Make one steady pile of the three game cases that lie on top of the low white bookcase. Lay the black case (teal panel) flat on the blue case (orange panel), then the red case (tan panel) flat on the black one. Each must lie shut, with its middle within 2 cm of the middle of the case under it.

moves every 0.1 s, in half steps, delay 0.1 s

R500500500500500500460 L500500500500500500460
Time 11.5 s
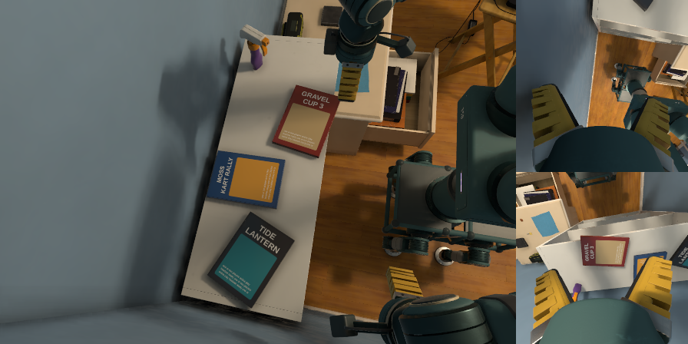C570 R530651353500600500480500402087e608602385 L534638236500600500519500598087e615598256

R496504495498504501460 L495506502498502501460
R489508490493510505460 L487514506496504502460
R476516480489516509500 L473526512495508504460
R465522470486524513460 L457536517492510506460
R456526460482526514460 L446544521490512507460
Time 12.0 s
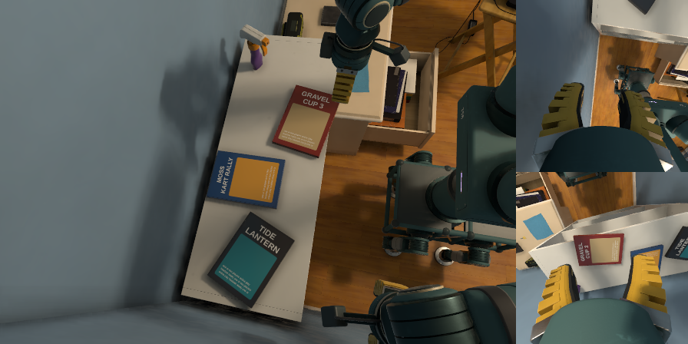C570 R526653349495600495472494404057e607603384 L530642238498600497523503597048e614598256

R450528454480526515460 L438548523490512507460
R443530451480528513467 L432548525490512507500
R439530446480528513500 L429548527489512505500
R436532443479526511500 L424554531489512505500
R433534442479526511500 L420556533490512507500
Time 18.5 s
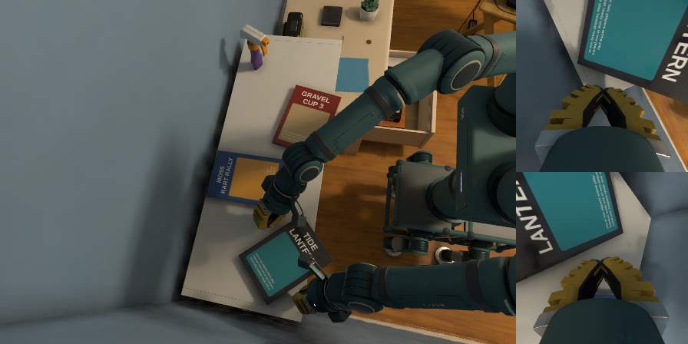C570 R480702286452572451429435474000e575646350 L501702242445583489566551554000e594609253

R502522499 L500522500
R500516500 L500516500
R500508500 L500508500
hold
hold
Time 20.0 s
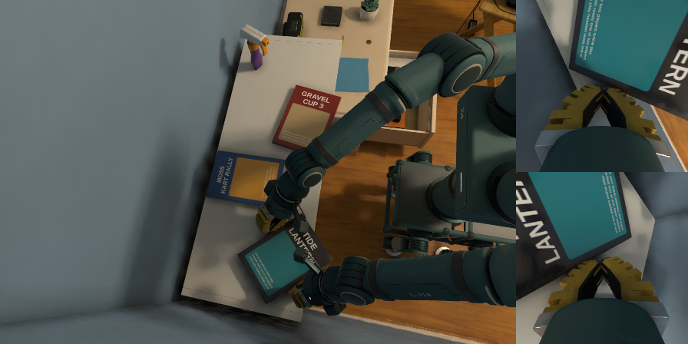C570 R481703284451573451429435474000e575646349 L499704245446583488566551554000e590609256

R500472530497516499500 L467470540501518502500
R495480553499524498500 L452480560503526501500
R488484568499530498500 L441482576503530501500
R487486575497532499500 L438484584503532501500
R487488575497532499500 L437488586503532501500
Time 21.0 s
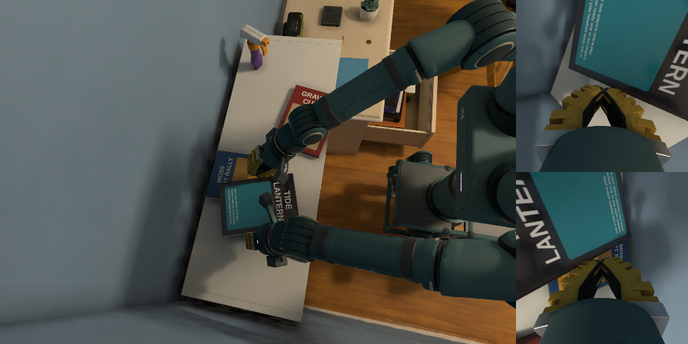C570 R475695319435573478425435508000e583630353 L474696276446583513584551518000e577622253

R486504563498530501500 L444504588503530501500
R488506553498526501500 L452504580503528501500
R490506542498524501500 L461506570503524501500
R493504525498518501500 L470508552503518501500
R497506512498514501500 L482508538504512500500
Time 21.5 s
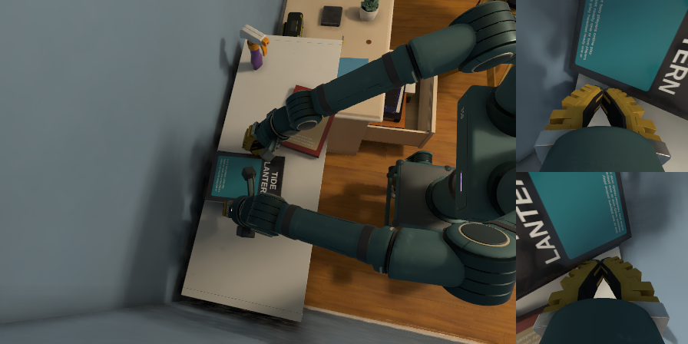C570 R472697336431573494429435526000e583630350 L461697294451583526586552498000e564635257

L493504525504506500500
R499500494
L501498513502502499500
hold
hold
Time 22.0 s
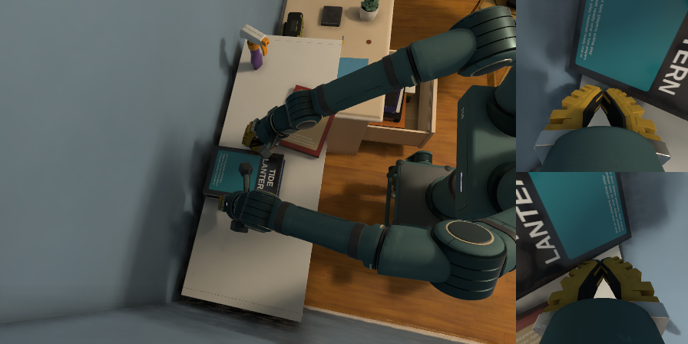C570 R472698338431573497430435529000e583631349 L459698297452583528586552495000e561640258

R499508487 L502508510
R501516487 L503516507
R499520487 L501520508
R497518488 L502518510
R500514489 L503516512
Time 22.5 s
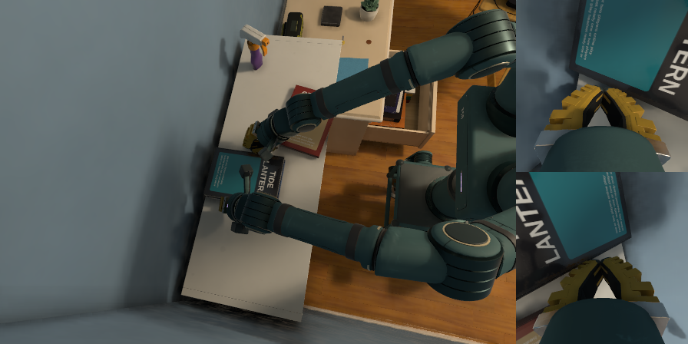C570 R472701337431573497430435529000e583632348 L459701296452583528586552495000e561641258

R500510489 L503512512
hold
L502502510
hold
hold
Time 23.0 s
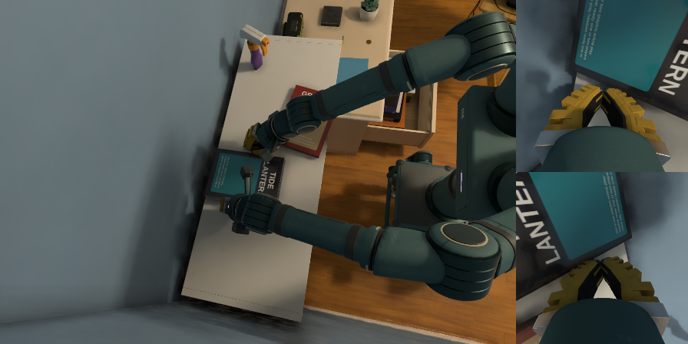C570 R472702337431572497430435529000e582633348 L459703296452583528585552495000e560641258

R501502497 L501502502
R502502505 L499502494
R503500512 L499500487
R503496516 L497496484
R501480513 L497480488
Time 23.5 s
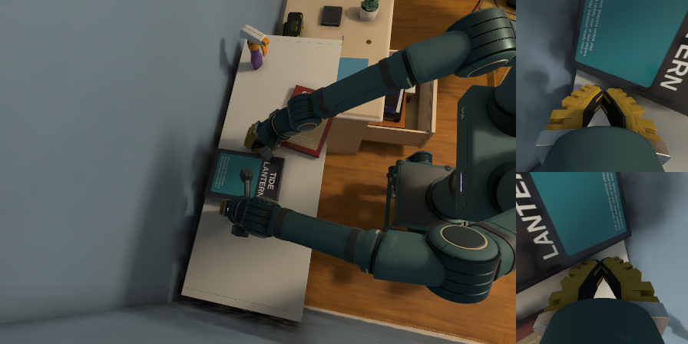C570 R472702339431572496430435529000e582632349 L459703295452583529586551495000e561642257

R505466511 L501464497
R520458522498502496500 L516456512502502504500
R537458539499506494500 L536458528502506505500
R551462556499508494500e538442536 L552462538501508506500
R561468565497506493500e542438547 L559466544501506506500
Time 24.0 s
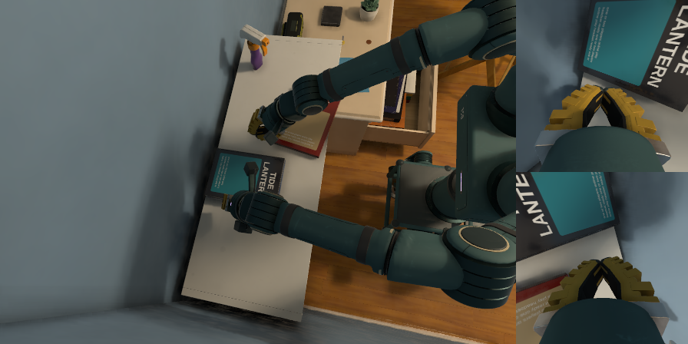C570 R478693346433574498429437531000e587625353 L463694297451581531584554493000e564636256

R565476570497506493500e545442548 L562474547502506505500
R565482568499506492500e543448544 L563482549502506505500
R565490568499506494500e543452544 L563488549502506505500
R565494570498506495500e543458544 L564490551502506505500
R569500572497506493500 L564496551502506505500
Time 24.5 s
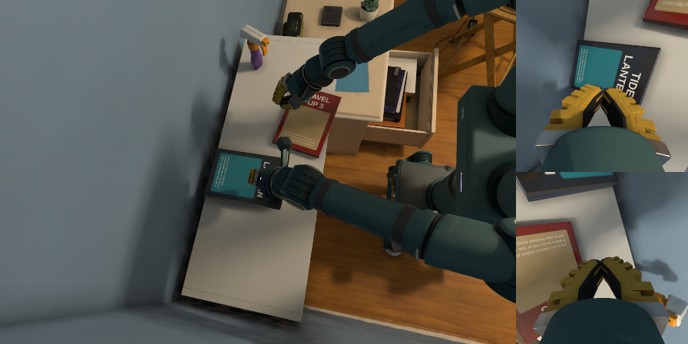C570 R495688364437578500428441537000e598610365 L480688310448578535580559490000e575622256

R567502573499506492500 L565502550502506505500
R566510571499504494500 L565510548502506505500
R562518567499504494500 L560516548502506505500
R554526559499506494500 L552524543502506504500
R542530547499506494500 L541528534500504504500
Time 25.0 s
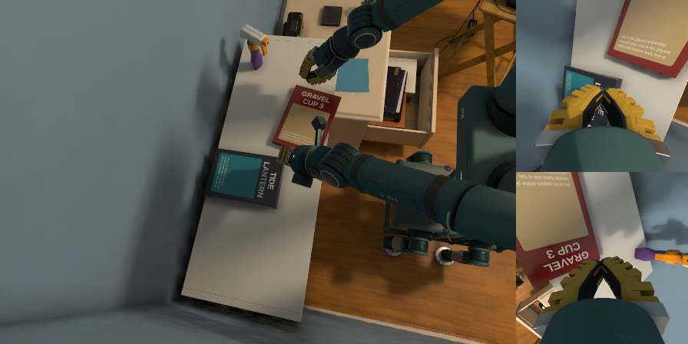C570 R512691382441581501427446541000e609602378 L496690323445574540576563487000e583612262

R528530529 L529530520500502504500
R517526519498502496500 L516526512501502502500
R508514508 L507516506
R501506502
R499500498
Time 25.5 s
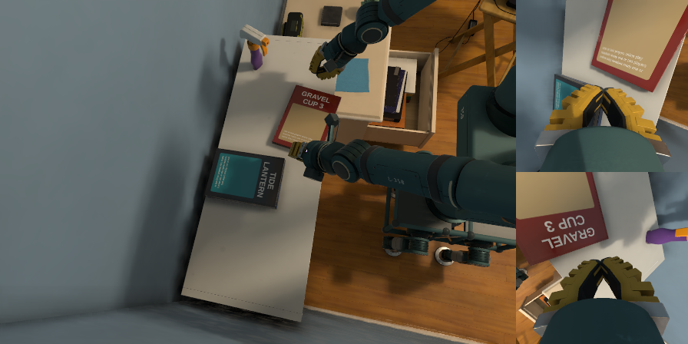C570 R518697388444583502426448543000e610601383 L502696327445573541575565486000e584608271

hold
R500502500 L500502500
R500514500 L500514500
R500526500 L498526501
R498534501 L498534501
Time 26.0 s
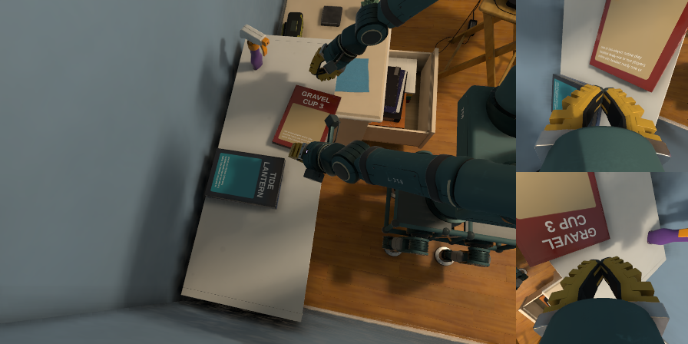C570 R518698388444583502426448543000e609602383 L502698327445573541575565486000e584608272

R498536501 L500536500
R500532500 L500532500
R501524502 L500522500
R502514499 L499512498
hold
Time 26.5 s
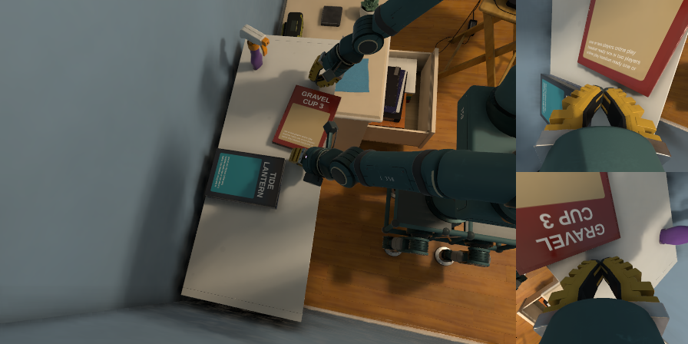C570 R518706388444583502426448543000e604605384 L502706328445573541575565486000e580610278

hold
hold
R496500491 L503500507
R493500484 L506500515
R492500482 L507502516
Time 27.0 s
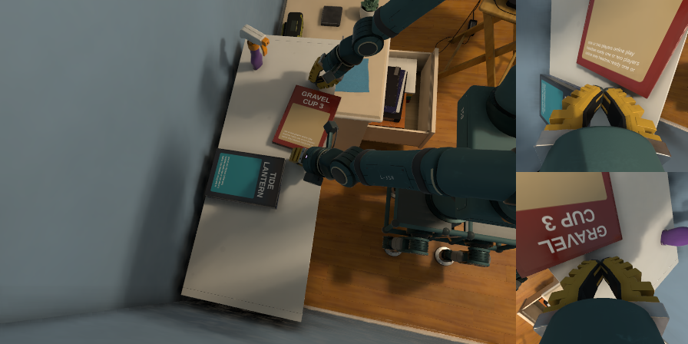C570 R517706387444583502426448543000e604605383 L502706328445573541575565486000e580610279

R494498485500502500500 L506500515
R495496489 L505498511
R497490488 L503490512
R497464488 L503464512
R494440487 L501440508
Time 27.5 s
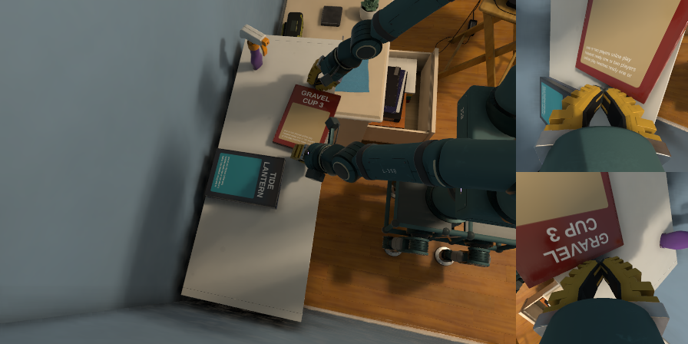C570 R516705385444583503426449544000e603605380 L503705330445573540575565485000e581609282

R479444472498496501500 L488442492503500501500
R458462455498494501500 L469460474503496501500
R434476439498492501500 L451478458502494499500
R420482428498492501500 L439482446502494499500
R419486420498492501500 L438484438504492500500
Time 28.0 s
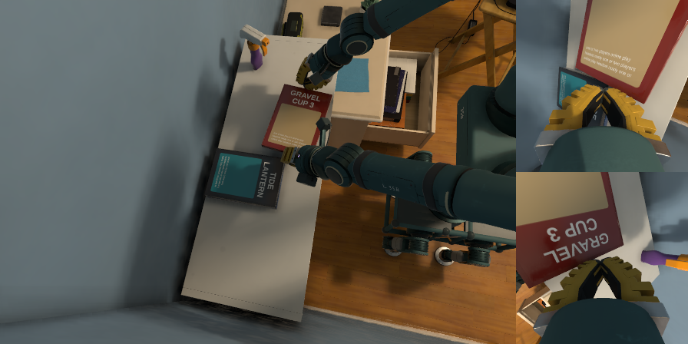C570 R507694378444583501424448540000e604604376 L496694322443573538575565487000e583610268

R418488418498492501500e450542465 L437488436504492500500
R420492422498492501500 L437494440503492501500
R417496421498490501500 L434496439503492501500
R419500420496490502500 L436498438503492501500
R421502419497492503500 L438502438502492499500
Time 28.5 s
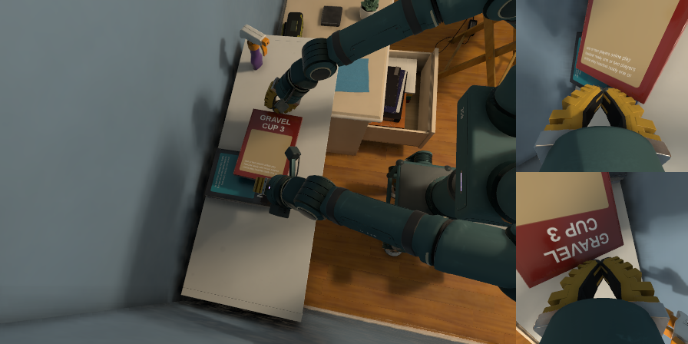C570 R486692360445583497421449534000e591616366 L479692303440573534576565494000e578620254

R427504427499492503500 L442504447502492499500
R439506440498494501500 L452506460503494501500
R455508452496494502500 L466508473503496501500
R471508463 L478506484503496501500
R484504474 L489504494
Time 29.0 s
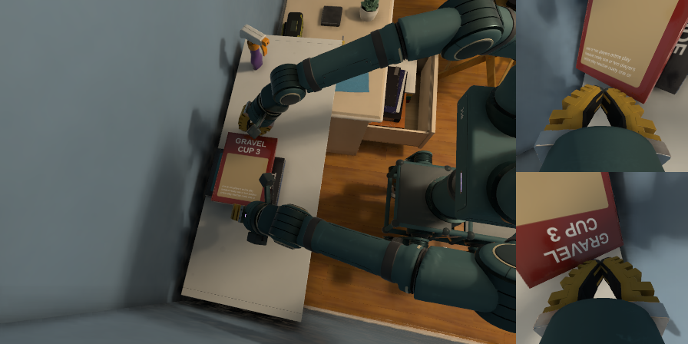C570 R470694346445583494420448530000e579633360 L466694289439573531576565498000e572631249

hold
hold
hold
R500506489 L500508511
R500516489 L500516511
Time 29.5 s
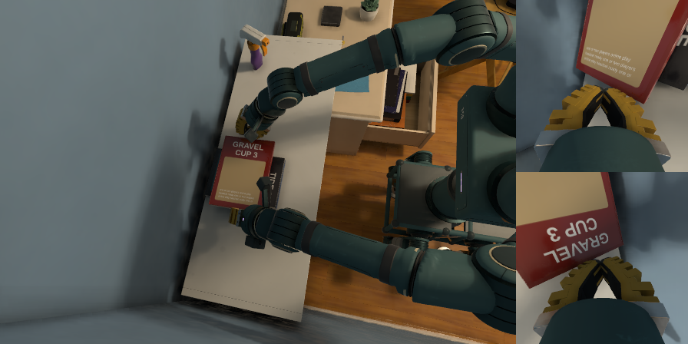C570 R469695345444583494420448530000e578635359 L465694288438573530576565498000e571632248

R500520489 L500520511
R500518489 L500516511
R501514488 L500514511
R501510488 L500510511
R500504489
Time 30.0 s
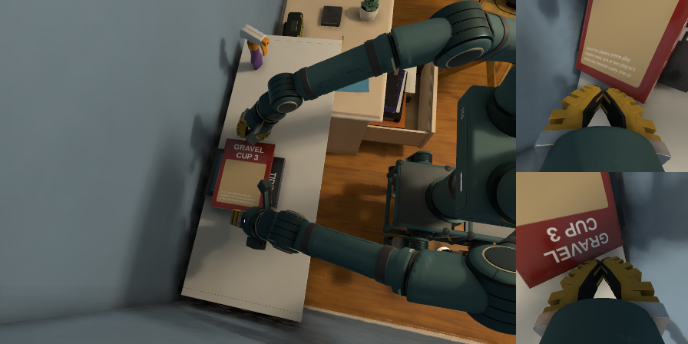C570 R469699345444583494420448530000e577637359 L465699288438573530576565498000e570633248

hold
hold
R501500497 L498502501
R504500505 L497500493
R506500513 L494500487
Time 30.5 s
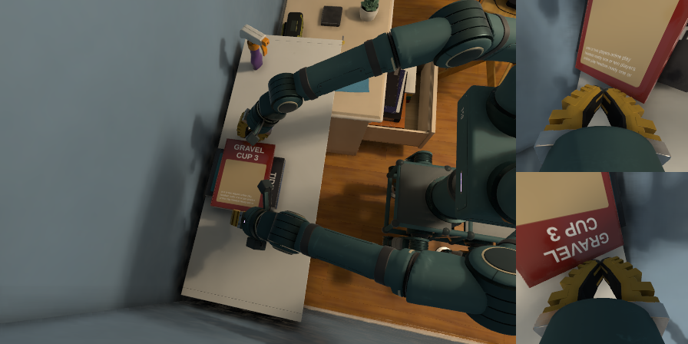C570 R469699345444583493420448530000e577637359 L465699288438573531576565498000e570634248

R503496516 L495496485
R501480513 L497482488
R501464506 L499464494
R505450502 L503450497
R510444502500500500540 L509442496500500500540
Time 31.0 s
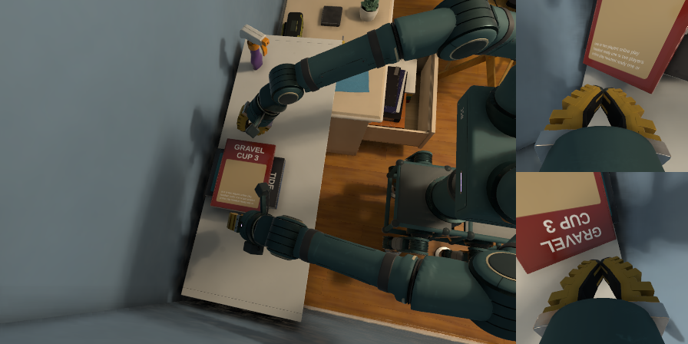C570 R469694348444583493420448530000e578634361 L464694285438572531576565499000e571634246

R522434501500500500540 L522434490500500500540
R539434500500500500540 L538434483500500500540
R559440500500500500540 L555442476500500500540
R570458500500500500540 L566458471500500500540
R566476502499500498540 L564476472500500500540
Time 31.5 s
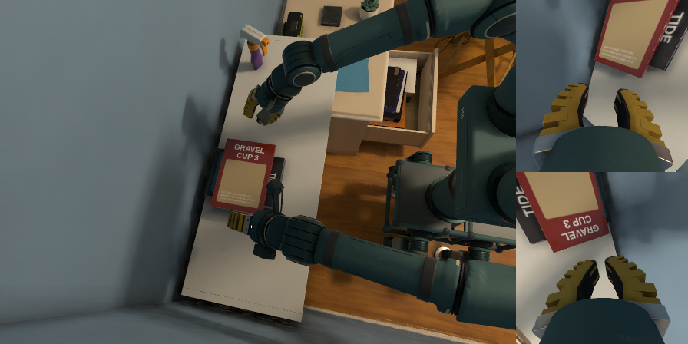C570 R480679348444582493420448530024e587621362 L474678281438572531576565499048e581624244

R558488503501500497540 L555488476500500500531
R543496503502500499534 L542496482
R530498500500500500500 L529500487
R515500500 L515502494
hold
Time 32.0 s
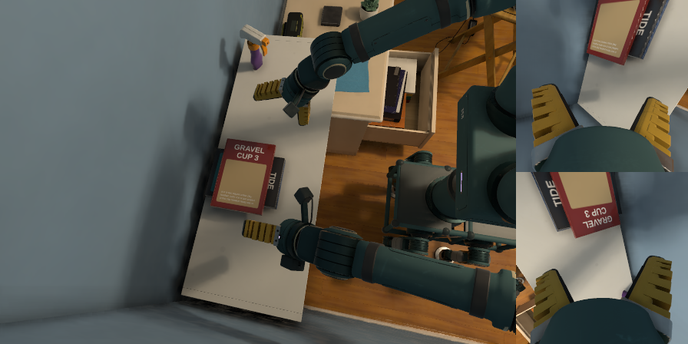C570 R492676348444582493420448530087e599610363 L486676276438572530575566499087e594616240

hold
hold
hold
hold
L500500500
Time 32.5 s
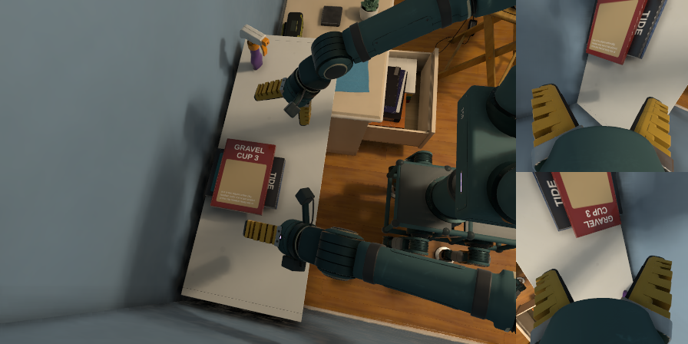C570 R492676348444583493420448530087e599610363 L486676276438572531576565499087e595616240

hold
hold
hold
hold
hold
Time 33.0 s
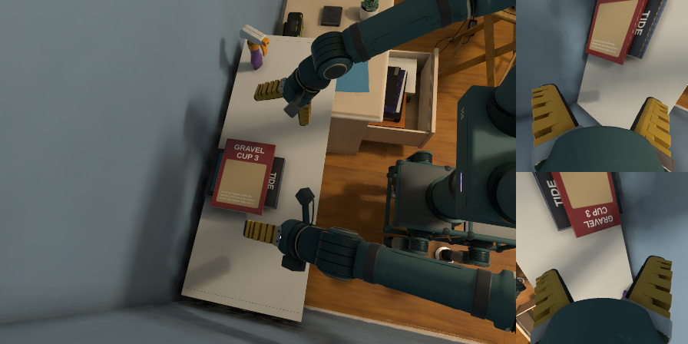C570 R492676348444583493420448530087e599610363 L486676276438572531576565499087e595616240

hold
hold
hold
hold
hold
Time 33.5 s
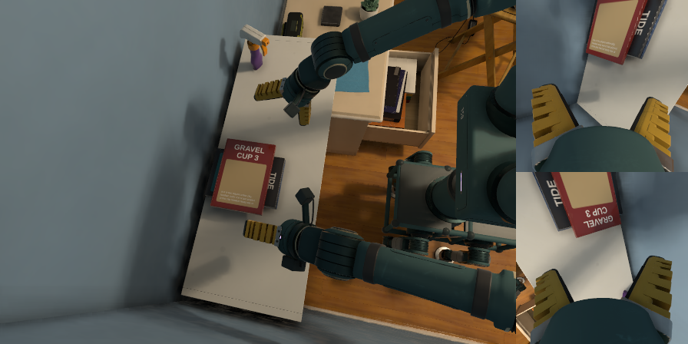C570 R492676348444583493420448530087e599610363 L486676276438572531576565499087e595616240

done
